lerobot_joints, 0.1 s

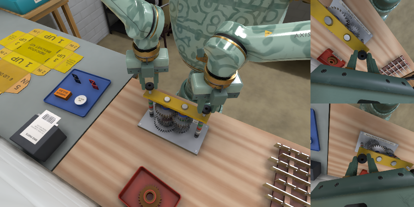R joints 115 26 -116 112 -101 79 -155, 405 -92 195, 0 1 -100, -53 85 1, 27. L joints 111 27 -113 112 123 -84 136, 404 94 194, 0 0 -100, -53 85 0, 27. Torso joints 390. Base. Camera 726 120 625, -50 -30 -81, -49 87 -2
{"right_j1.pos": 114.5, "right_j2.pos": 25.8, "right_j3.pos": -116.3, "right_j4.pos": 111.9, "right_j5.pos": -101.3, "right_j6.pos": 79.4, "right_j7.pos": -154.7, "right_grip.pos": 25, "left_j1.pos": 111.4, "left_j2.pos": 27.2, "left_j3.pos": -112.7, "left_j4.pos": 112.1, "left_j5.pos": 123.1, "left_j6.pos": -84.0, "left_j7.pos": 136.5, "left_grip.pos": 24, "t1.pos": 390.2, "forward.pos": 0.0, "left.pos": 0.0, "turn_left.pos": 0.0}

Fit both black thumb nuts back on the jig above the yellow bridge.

{"right_j1.pos": 113.9, "right_j2.pos": 25.7, "right_j3.pos": -116.6, "right_j4.pos": 111.9, "right_j5.pos": -101.9, "right_j6.pos": 78.9, "right_j7.pos": -154.2, "right_grip.pos": 16, "left_j1.pos": 110.7, "left_j2.pos": 27.0, "left_j3.pos": -112.9, "left_j4.pos": 111.9, "left_j5.pos": 122.2, "left_j6.pos": -83.6, "left_j7.pos": 136.4, "left_grip.pos": 0, "t1.pos": 390.2, "forward.pos": 0.0, "left.pos": 0.0, "turn_left.pos": 0.0}
